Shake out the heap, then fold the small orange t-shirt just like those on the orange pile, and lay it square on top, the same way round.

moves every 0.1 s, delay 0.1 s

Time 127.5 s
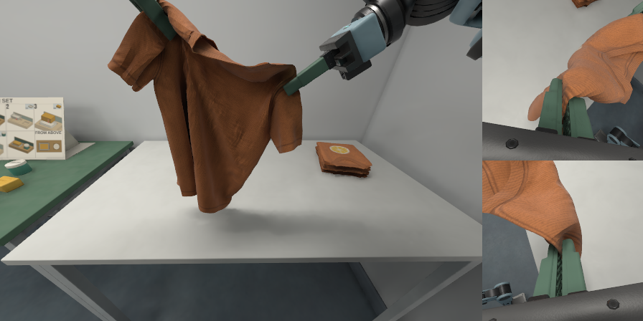C532 R524512333424563516520498598003e609502265 L473491333556575536553501415004e407508278 E500531

R507482494499494493500e487498508 L499501494500516502500
R506482495499494494500e484497509 L499502495499516502500
R505481495499494494500e482496509 L499502495499517502500
R505481495499494493500e479495509 L499502494499517501500
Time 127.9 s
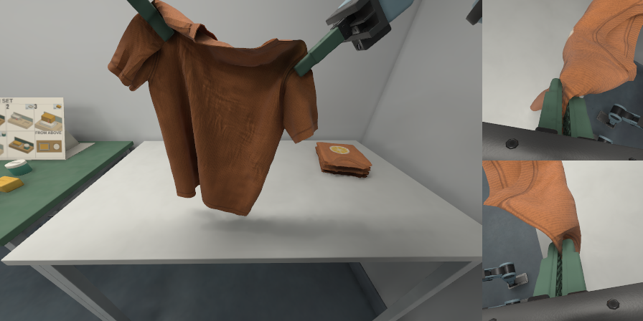C532 R527504331430571509511498599003e604501268 L473492331561577521531502405004e410508279 E500531

R505481495499494494500e477494509 L499501494499516501500
R504483496499495495500e478495508 L499502495499514502500
R503485496499495495500 L500501496499512502500
R502488497499496496500 L500501497499509501500
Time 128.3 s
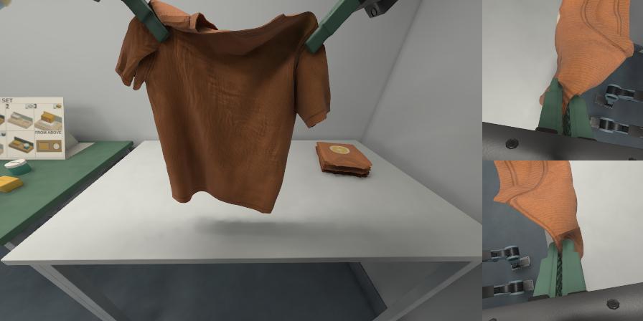C532 R529496329436577502502499600003e595499272 L472493329562578506509501400004e415508281 E500531

R501492497500498497500 L499501498500507500500
R500496499500499499500
hold
hold
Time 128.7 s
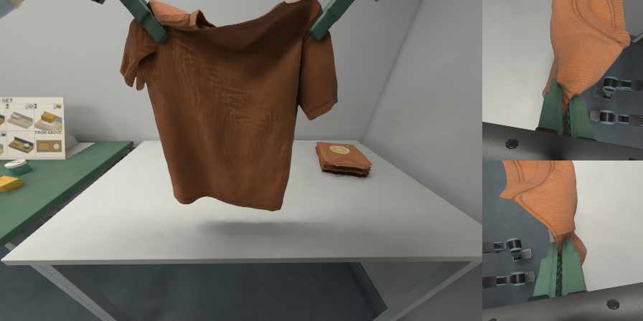C532 R529493328439579500499500600003e589496272 L472493328562579501501501400004e418507281 E500531

hold
hold
hold
hold
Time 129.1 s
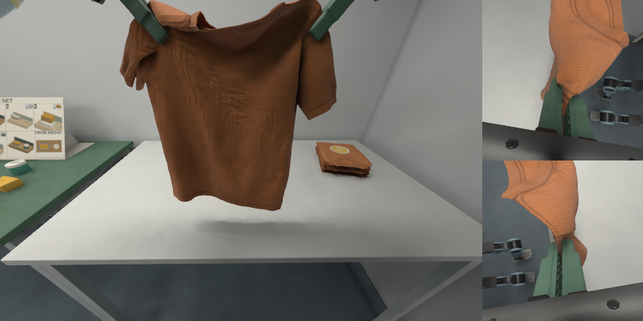C532 R529493328438579500499500600003e589496272 L472493328562579501501500400004e418507281 E500531

hold
hold
hold
hold
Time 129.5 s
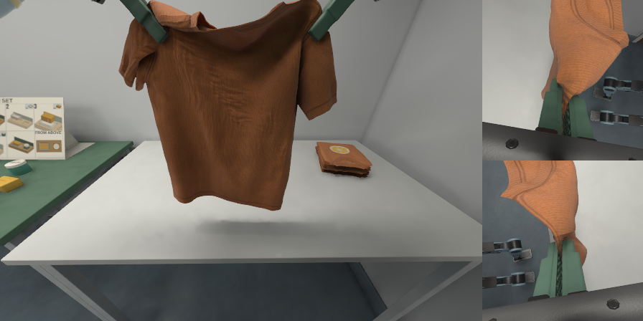C532 R529493328438579500499500600003e589496272 L472493328562579501501500400004e418507281 E500531

hold
hold
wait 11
R501500491500500499500 L501500491500501501500
R502500482501500497500 L501500481500500503500
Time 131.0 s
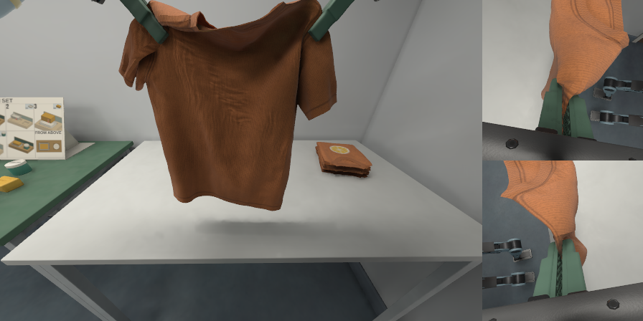C532 R529493328438579500499500600003e589496272 L472493328562579501501500400004e418507281 E500531

R504499472502500496500e523501490 L502500471501500504500e481502495
R504499464502500496500e525505492 L503501465502501504500
R504500463501500496500e523508494 L502503463502501504500
R504500466501500496500e517508496 L502503465501500505500
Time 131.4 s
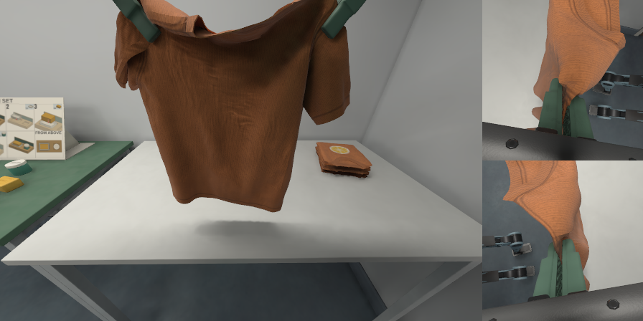C532 R530493317443582502500497600003e598497269 L473493317558582502501502400004e410508279 E500531

R504500468502500495500e513505496 L502503468501500505500
R504501470502500495500e509505498 L502504471501501505500
R503500474501500495500 L501505473502501505500
R502500478501499495500 L500506477502500505500
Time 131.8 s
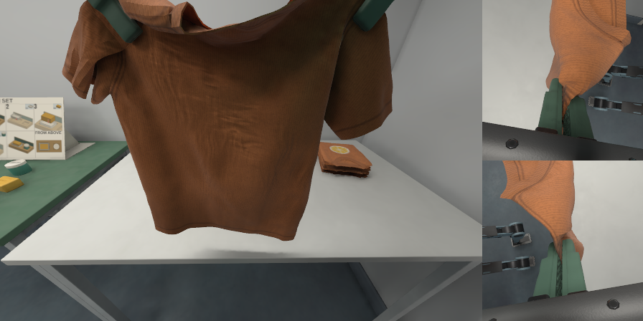C532 R532493303448586505500494600003e605499267 L474495302552586504501505400004e405508277 E500531

R502500481502499496500 L500506481501500504500
R502501485502500496500 L501507485501501504500
R502502490501500496500 L501508490501501504500
R500504493500500497500 L500510493500500503500
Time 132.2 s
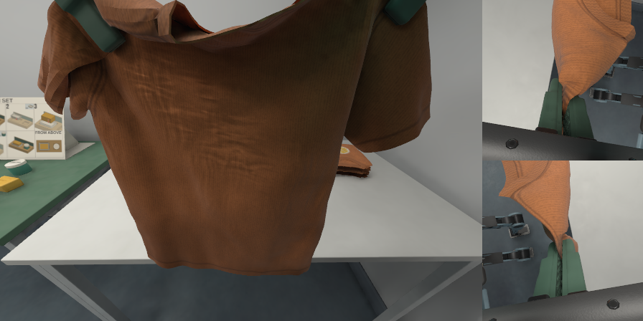C532 R533493294454589507500492600003e606498264 L474498294546589507500507400004e403508276 E500531

R499510494498500498500 L499515495499500502500
R500516495 L499520496498500501500
R501523496498500499500e509516507 L500525496497500501500
R501528497498500499500e509520510 L500529496
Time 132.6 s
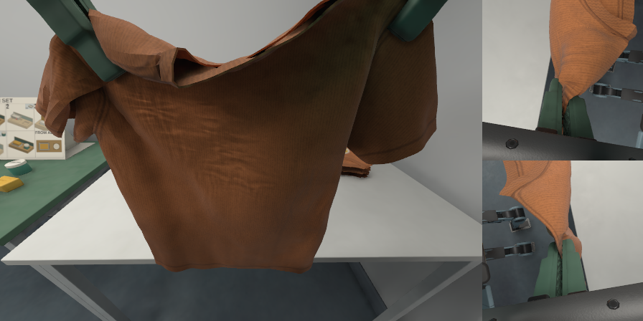C532 R533497291457590506500493600003e608499264 L474504291543590506500506400004e401511276 E500531

R500532497497500499500e510519507 L500532497498501501500
R500533497497500499500e512517503 L500533497497501501500
R500534498498499499500e512516501 L500534497497500501500
R500534499498499499500 L499533498498500501500
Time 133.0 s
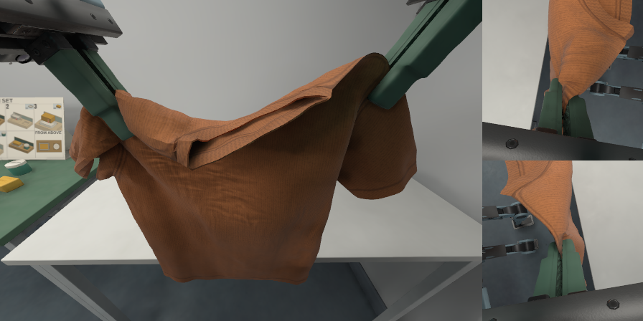C532 R533511290459591503500497600003e613508267 L474518290541591502500502400004e396519277 E500531

R501532499498500499500 L499531499498500501500
R500529500498500500500 L499529500
R500528501 L500529502
R500528503 L500529504e491516498
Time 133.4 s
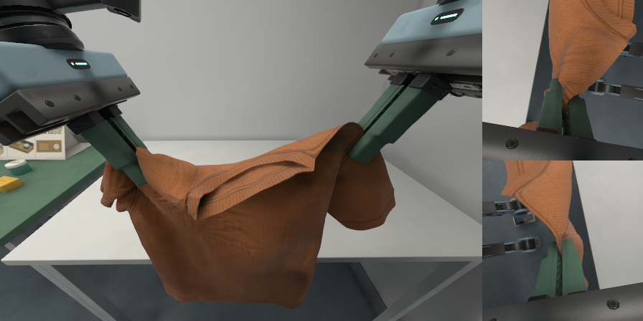C532 R533525290460592500500500600003e617515267 L474532289540591500500500400004e392527277 E500531

R501528505 L500529505e491514497
R501529506 L500529506
R500528507 L500529507
R500528509 L500529509
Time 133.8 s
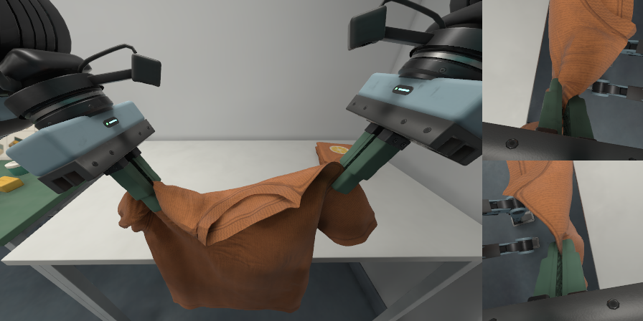C532 R533538291460591500499500600003e620521268 L474545291540592500500500400004e388534276 E500531

R500527510e504510500 L499527510
R500526510e503509500 L499526510
R500524510 L500524509
R500523511 L500522510
